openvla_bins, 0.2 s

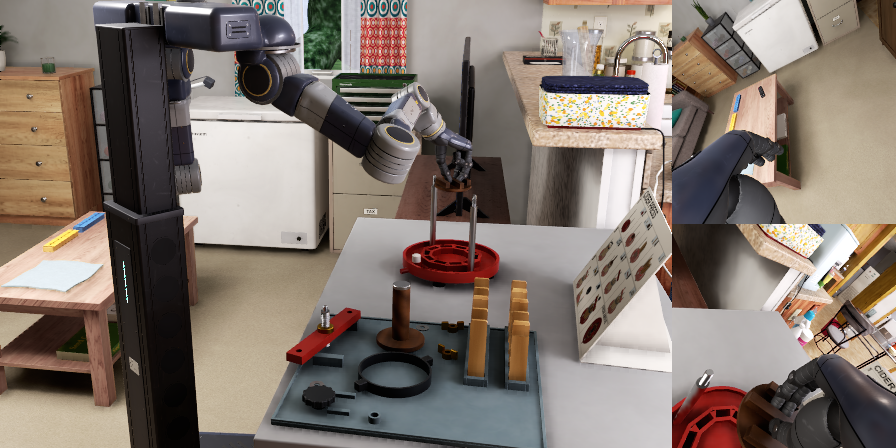R 284 -114 1815, 9 93 35, 91 -22 34, 7, tips 15 36 124, 24 58 125, 6 58 125, -10 43 56, -22 42 51. L -440 -238 2170, 6 97 24, 20 23 -95, 96, tips 15 12 123, 21 -106 124, 4 -106 125, -13 -107 122, -28 -104 102. Base. Camera 715, -1 -95 -32

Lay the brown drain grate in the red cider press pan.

129 162 139 128 128 128 0 128 128 128 128 128 128 128 128 128 128 128 128 128 128 128 128 128 128 128 128 128 255 128 128 128 128 128 128 128 128 128 128 128 128 128 128 128 128 128 128
